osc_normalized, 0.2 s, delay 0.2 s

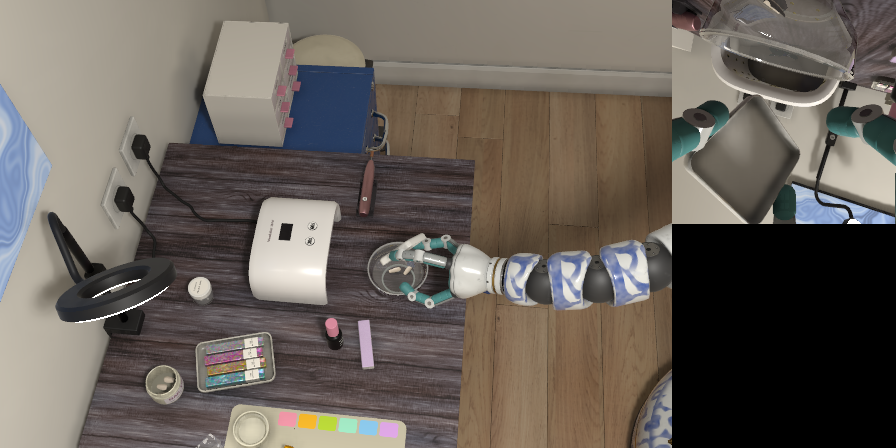R 820 -44 104, 94 -21 -28, 28 93 23, 74, tips 0 -50 147, 35 20 146, -39 23 147. Camera 732 661 1382, 15 -51 -85, -99 -14 -9

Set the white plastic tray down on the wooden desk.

[-0.001, -0.052, 0.013, 0.205, -0.004, -0.087, 0.17, 0.000, 0.000, 0.000, 0.000, 0.000, 0.000, 0.000, 0.000, 0.000]
